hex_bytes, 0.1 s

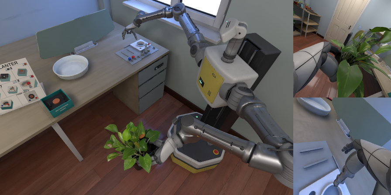R -152 821 1477, 0 100 0, -99 0 14, 104, tips 9 -10 133, 26 112 135, 7 113 136, -11 43 71. L -17 700 304, -87 43 25, 27 0 96, 71, tips 12 -9 134, 25 -100 137, 8 -92 135, -11 -47 60. Base. Camera 1681, 1 75 66, 100 -1 0

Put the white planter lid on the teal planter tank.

8047FE7FB8008008000008008008008008008008008008008008008007FE7FD7FE80080080075B80080080080080080080080080080080080080E880796
